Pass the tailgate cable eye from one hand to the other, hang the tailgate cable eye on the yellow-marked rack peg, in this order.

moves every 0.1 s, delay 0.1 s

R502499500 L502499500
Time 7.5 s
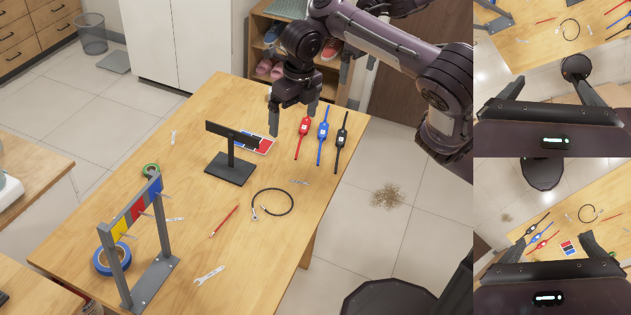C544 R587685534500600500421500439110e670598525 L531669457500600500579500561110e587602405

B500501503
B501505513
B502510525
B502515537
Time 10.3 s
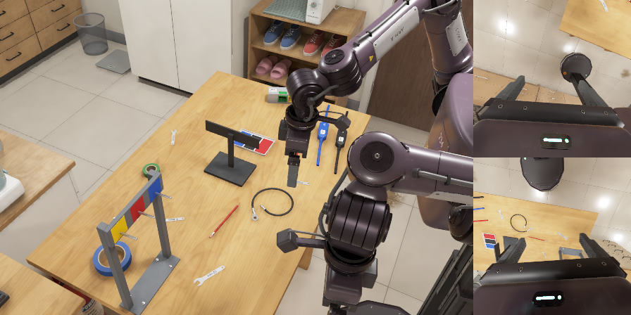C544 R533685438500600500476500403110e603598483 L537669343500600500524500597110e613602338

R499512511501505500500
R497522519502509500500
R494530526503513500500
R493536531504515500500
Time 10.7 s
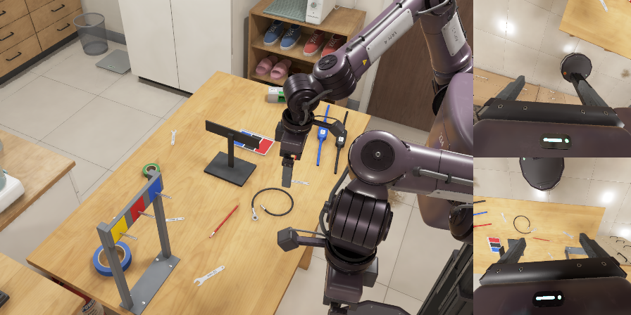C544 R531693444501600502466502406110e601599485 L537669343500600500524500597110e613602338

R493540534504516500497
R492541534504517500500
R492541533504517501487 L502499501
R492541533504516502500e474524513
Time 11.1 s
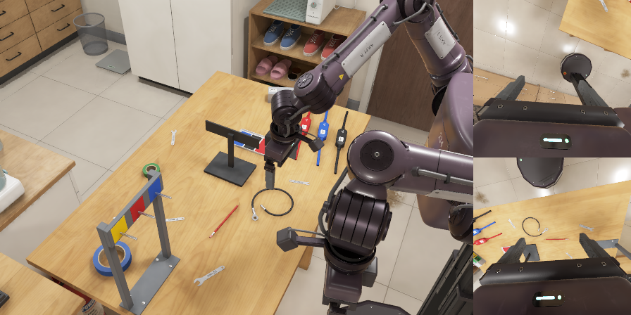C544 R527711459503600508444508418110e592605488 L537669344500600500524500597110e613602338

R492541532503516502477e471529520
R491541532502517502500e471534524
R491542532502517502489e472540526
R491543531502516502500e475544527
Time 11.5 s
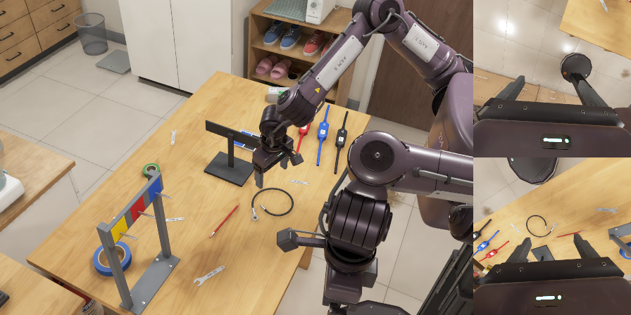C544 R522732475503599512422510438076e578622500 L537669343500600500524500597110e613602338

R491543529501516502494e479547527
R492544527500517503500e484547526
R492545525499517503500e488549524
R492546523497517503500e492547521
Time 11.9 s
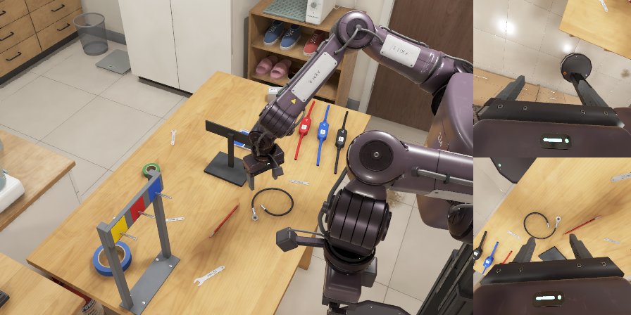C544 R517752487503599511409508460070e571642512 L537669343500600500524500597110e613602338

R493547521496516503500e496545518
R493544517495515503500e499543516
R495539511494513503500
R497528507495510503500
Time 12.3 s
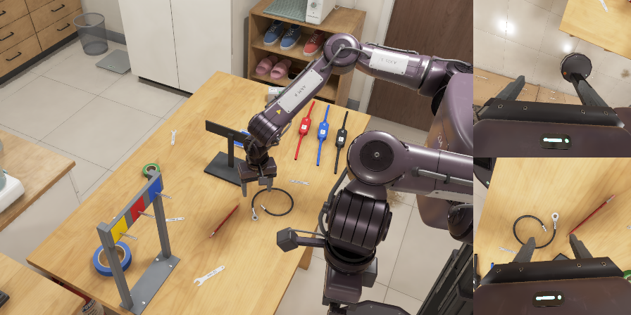C544 R514772494502600503402502482070e570661519 L537669344500600500524500597110e613603338

R499517503496506502500
R500507501
R501501500
hold
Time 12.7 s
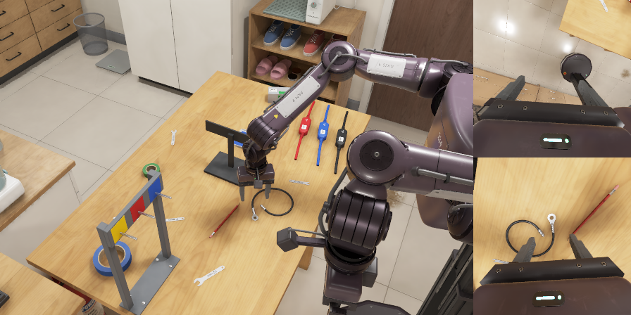C544 R513777495500600500401500487070e570664520 L537669343500600500524500597110e613603338

hold
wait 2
R502499501
R503498501
hold
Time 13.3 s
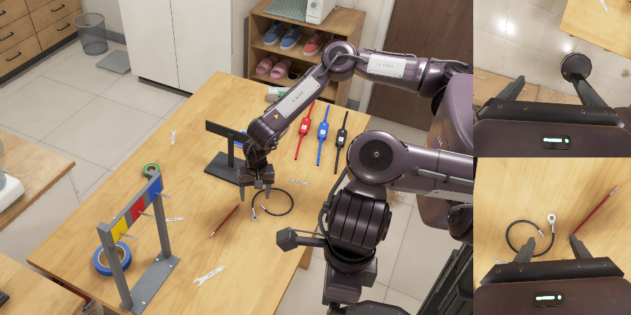C544 R514777495500600500401500487070e571664521 L537669344500600500524500597110e613603338

R502499501
hold
hold
R501502501500501500460
R501505501500501500460
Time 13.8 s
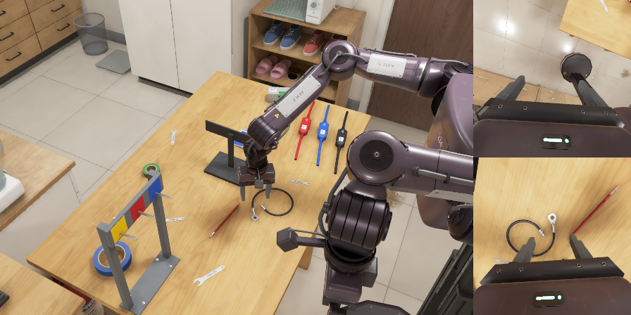C544 R514777495500600500401500488070e571664520 L537669343500600500524500597110e613603338

R501510501500500500460
R501514501
R500517501
R500519501500500501460
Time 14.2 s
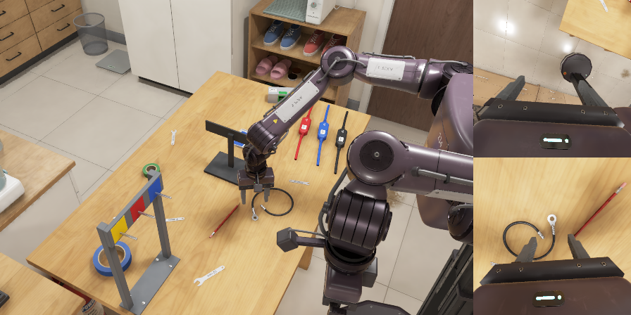C544 R513782495501600500401500488056e570667519 L537669343500600500524500597110e613603338

R501519501
R501518502
R501516501
R501512500
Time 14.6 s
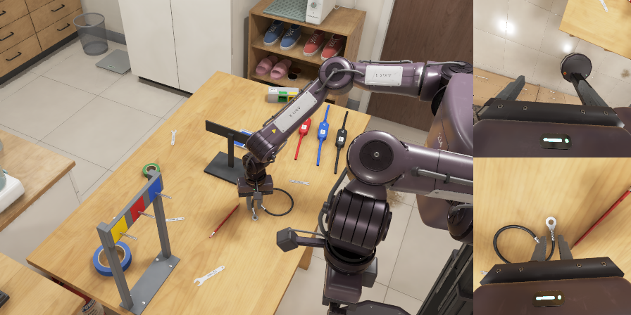C544 R513791495500600500401500488023e569673516 L537669343500600500524500597110e613603338

R502508500
R502505501
hold
R501500501
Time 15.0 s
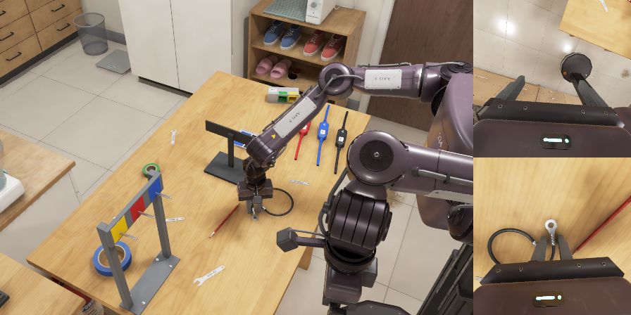C544 R513794495500600500401500488023e569677514 L537669343500600500524500597110e613603338

R501500501500501500477
hold
hold
hold
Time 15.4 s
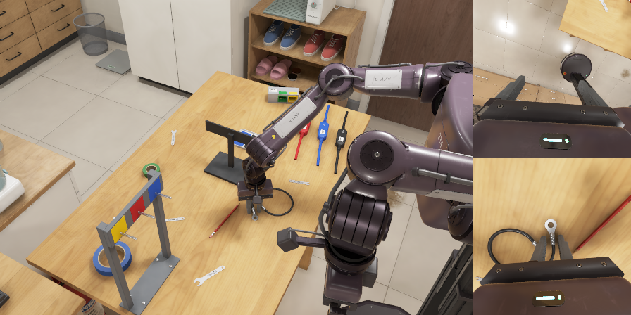C544 R513794495500600500401500489011e569677514 L537669343500600500524500597110e613603338

hold
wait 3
R501496501
R501490501
R501480501 L500501505501502502500
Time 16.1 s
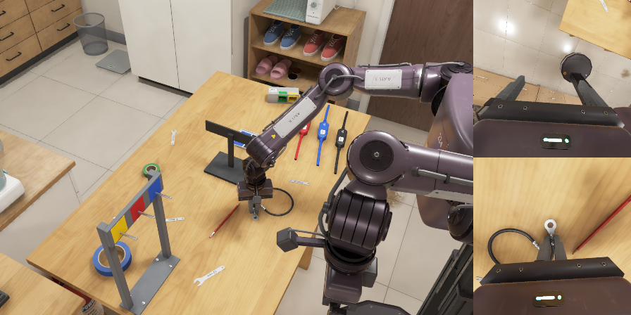C544 R513793495500600500401500488009e569676515 L537669343500600500524500597110e613603338

R502472500 L499503510502504504500e503502494
R502463498498499500500 L496506516503506507500
R501457495496498500500 L493508523504509510500
R499454489492497500500 L491510528505511512500
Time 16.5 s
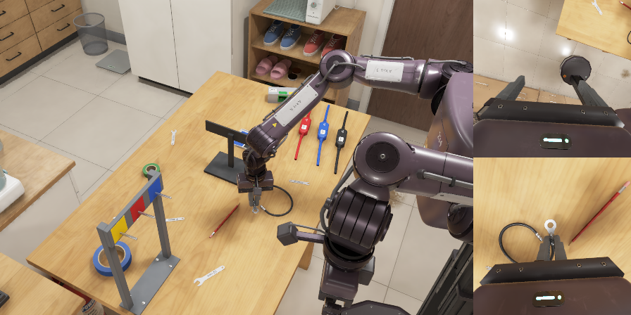C544 R513780495499600498401499488009e571664521 L535671349493600504531498595110e616607332

R497455484489497500500 L490511531505512513500
R495459478486496501500 L490511532506513513500
R494462474483495501500 L490510532506513513490
R494466473482494501500 L490510532506512513500
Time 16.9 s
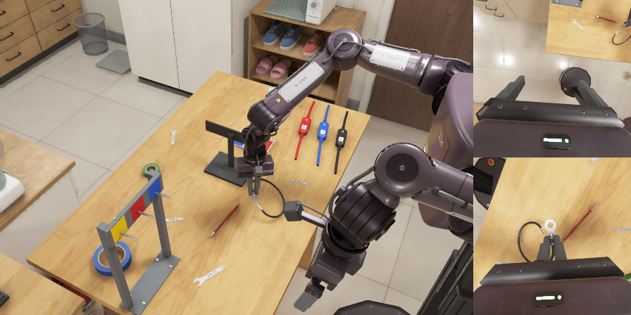C544 R511761486498598480402495482009e574656527 L530676362476596515549498587110e617619321

R495469473482494501500 L490510532506512513480
R495471473483495501500 L491510532506513513500
R495472473483495501500 L492509532506513513469e493523488
R496474473483494501500 L492509532506512513500
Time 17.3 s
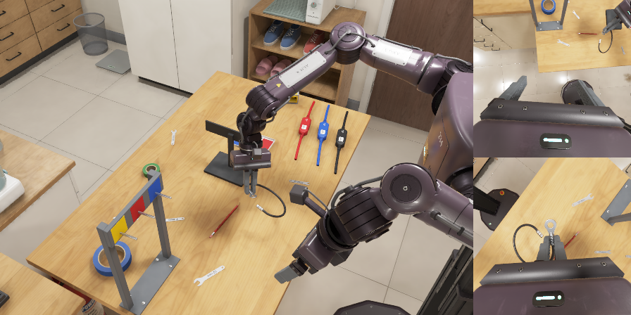C544 R508748473500589455404488476009e576656530 L525681376462588530565502576088e615630314

R496474474482494501500 L492509532506512513486
R496475475482495501500 L492508533506513513500
R497475476482495501500 L492509532506513513489
R497475476483494501500 L492509532506512513500
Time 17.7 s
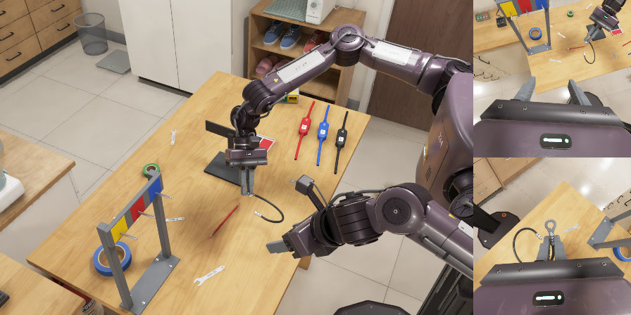C544 R505736462503574433406479472009e576659531 L520685390453576546577510563060e611640310

R497475477483494502500 L493508532505512513495
R498475477482495501500 L493508531505512513500
R499475478482495501500 L493509531506512513500
R499475479482495501500 L493509532506512513500
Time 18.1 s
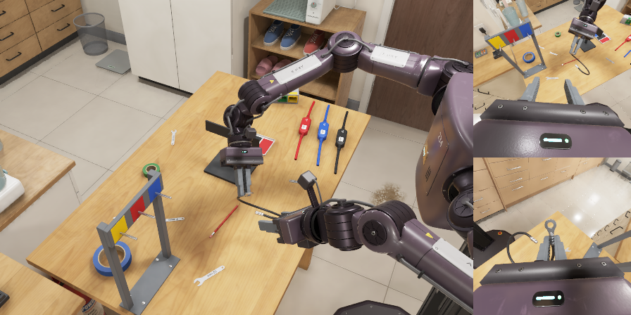C544 R503726451509554416409470471009e574664528 L516689405450561561585521549050e605646309

R499475480482495501500 L493508531506513513500
R499475481483494501500 L493508531506513513500
R500475482483494502500 L492509530505512513500
R501478484484495501500 L493508529505511512500
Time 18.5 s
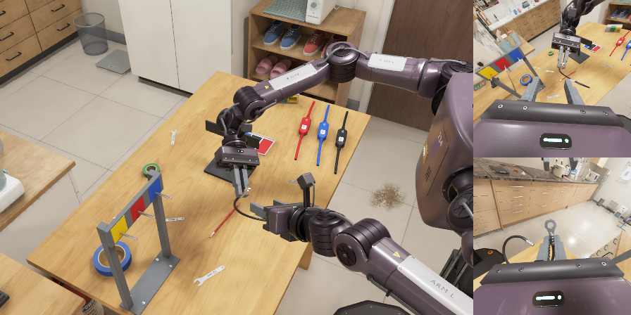C544 R502715442516531406412460472009e572670524 L512693419453545575587534534050e594659309

R501481488487496501500 L494506526505510511500
R502485492491498501500 L497504519504508508500
R503490495494499500500 L499502512502505505500
R503495499497499500500 L502501506
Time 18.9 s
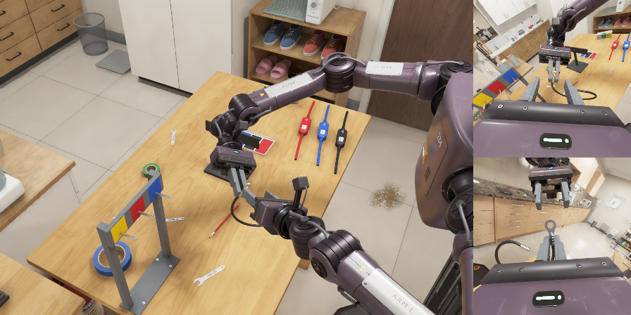C544 R501708437520515403414455475009e571674520 L509696428458534584586544525050e587670312

hold
L502499500
R502499500
hold
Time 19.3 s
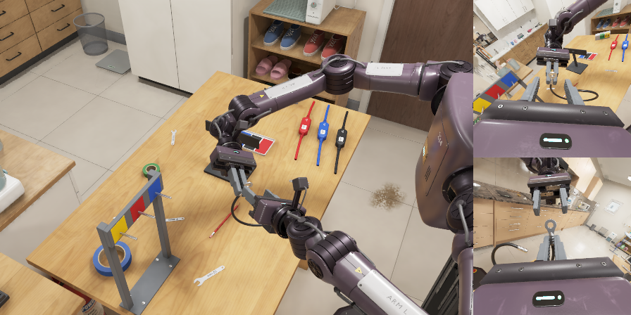C544 R502707436521513403415454475009e571674520 L509696429458533585586545524050e587670312

hold
L502499501
L503498501
hold
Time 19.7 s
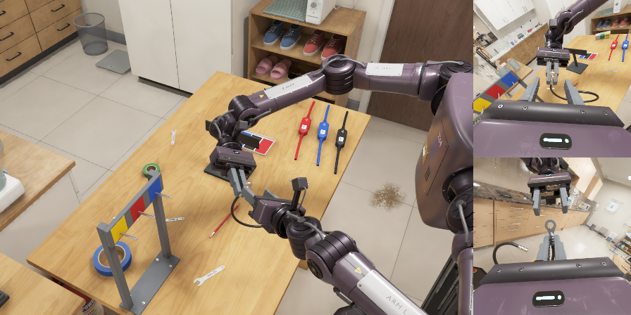C544 R501707436521513403415454475009e571674520 L509696429458533585586545524050e587670312

hold
hold
hold
L501501504500500500486
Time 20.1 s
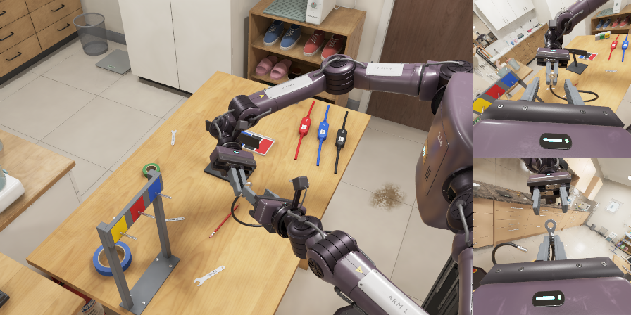C544 R502707436521513403415454475009e571674520 L509696429458533585586545524050e587670312

L499503508
L496505512
L494506516
L493506517
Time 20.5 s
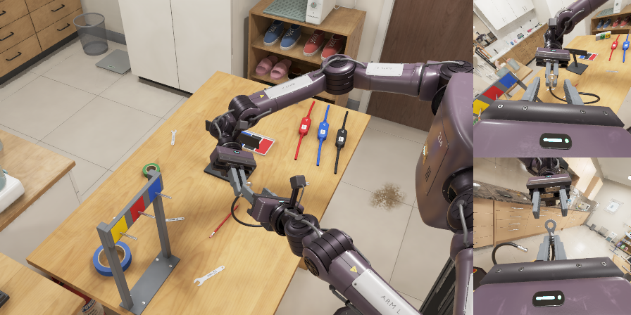C544 R502707436521513403415454475009e571674520 L507698433459533585586545524036e582678315

L494506516499499500500
R503499501499500500500 L497504512
L499501507
L501500503
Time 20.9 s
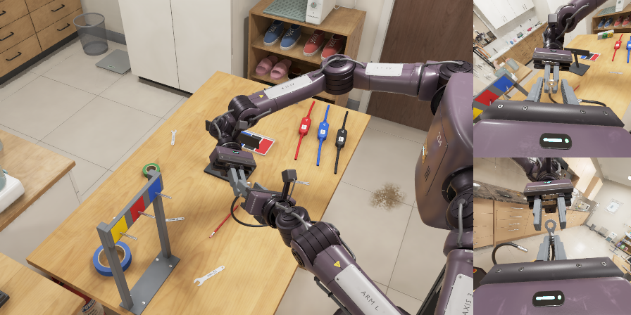C544 R501707436521512403415454476009e571675520 L504700439458534584586545525036e577684319

hold
hold
L501500500500500501464
hold
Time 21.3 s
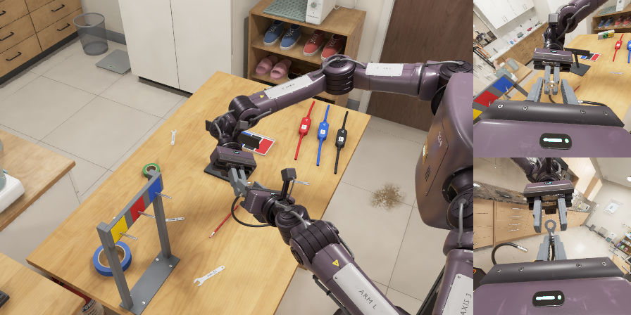C544 R502707436521512403415454476009e571675520 L504700439458534584586545525036e577684319

L502499501500500500500
hold
R502498501 L502499501
hold
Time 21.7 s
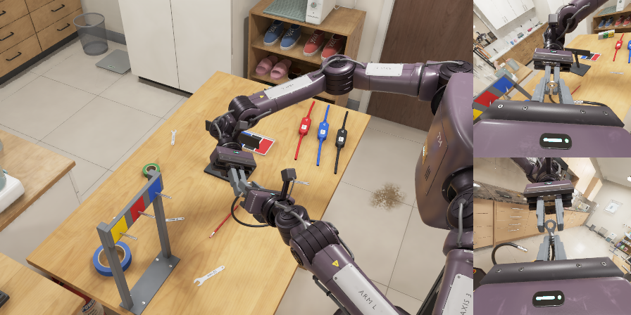C544 R502707436521512403415454476009e571675520 L504701439458534584585546525022e577684319

hold
hold
hold
R502499501500500500527
hold
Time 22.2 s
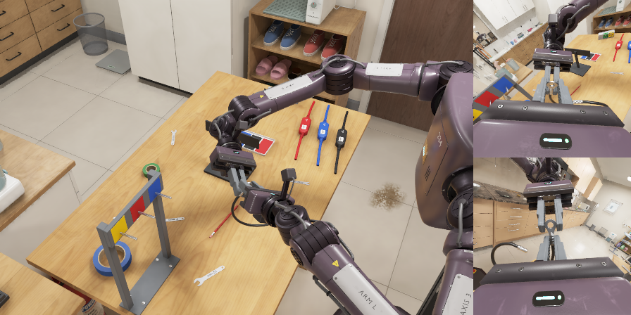C544 R501707436521513403415454475009e571675520 L504701439458533584585546525021e577684319

hold
hold
hold
hold
hold
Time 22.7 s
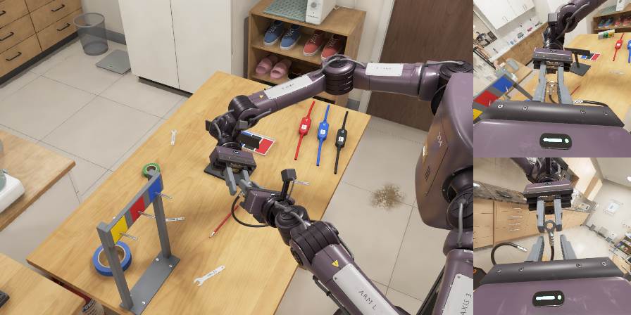C544 R501707436521513403415454476036e571674520 L504701439458534584585546525021e577684319

hold
R502499503
R501498506
R500497512 L499499498500499500500
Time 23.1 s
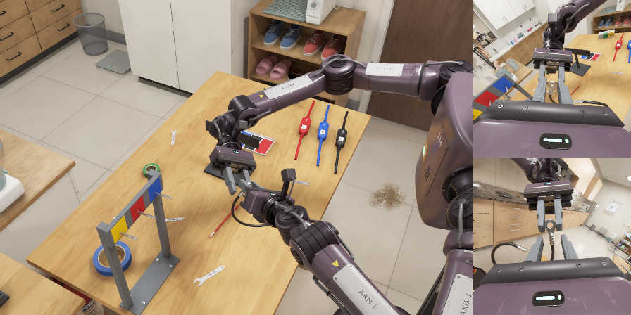C544 R501707437521513403414454476036e571674520 L504701439458534584585546525021e577684319

R499496520 L495500494499497500500
R497496524 L487501487497493500500
R497496525 L478502479496488500500
R498497521 L470504472495485500500
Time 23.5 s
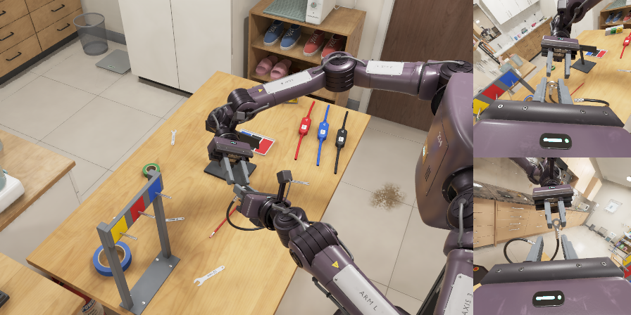C544 R499706445521513403414454476036e571673521 L499701435451536580583546530021e578683319

R499497515 L466505468494483499500
R501498507 L464506468493483499500
R502499503 L463506469493483500500
L463506470493482500500
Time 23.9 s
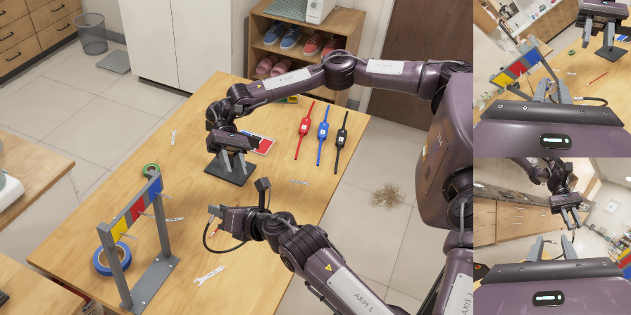C544 R498705451521513403414454476036e572672522 L481705419432544559573550547021e576683320

L463506472493482500500
L462506474493482500500
L460506475493482500500
L461506479493483499500
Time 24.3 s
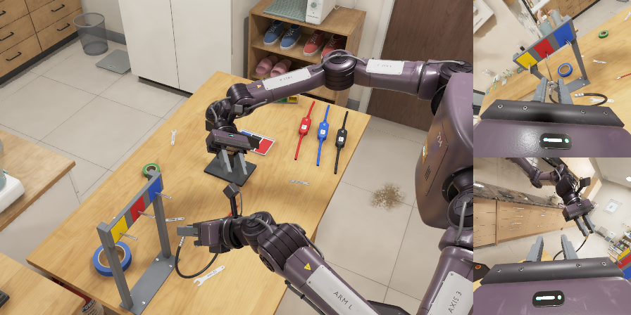C544 R498705451521513403415454476036e572672522 L463708407420549533558555560021e569688326

L464505484494484499500
L471503489495487500500
L481502494496491501500
L490500498498495501500
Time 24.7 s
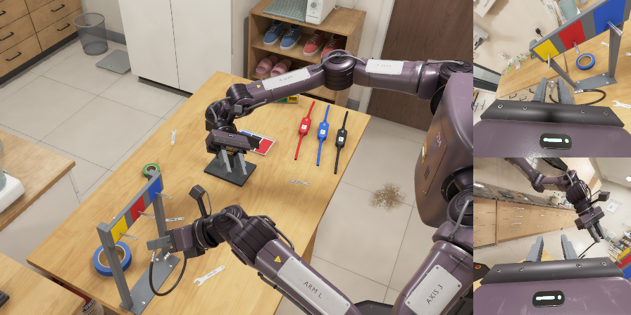C544 R498705451521513403414454476036e572672522 L449710401415552513547559566021e561691335

L498499500
hold
hold
hold
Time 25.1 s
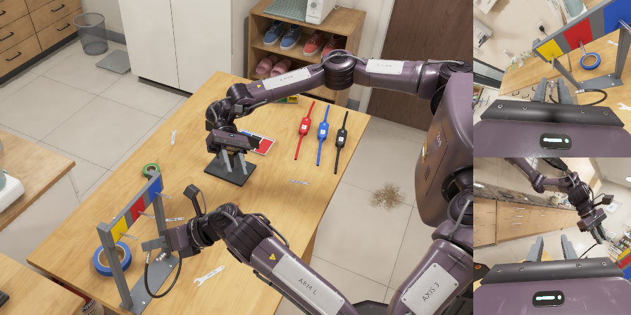C544 R498705451521513403415454476036e572672522 L448710401415552512545560566021e560691336

hold
hold
R503499501 L502498502
hold
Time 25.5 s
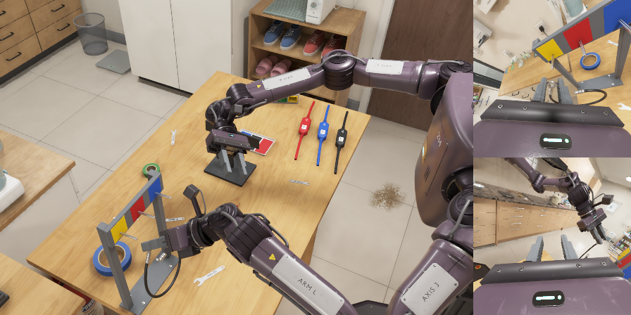C544 R498705451521513403415454476036e572672522 L448711401415552512546560566021e560691336

hold
hold
hold
hold
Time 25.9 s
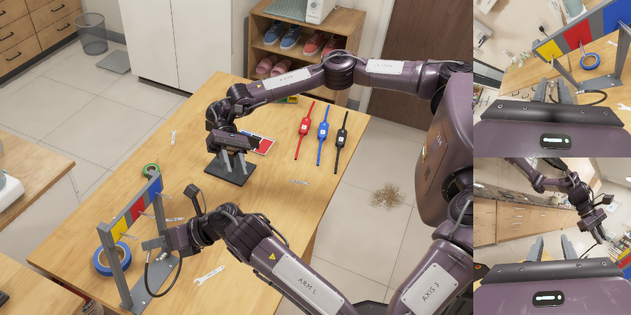C544 R498705451521513403415454476036e572672522 L448710401415552512545560566021e560691336

L499499502
L496499504
L492499506
L489499508
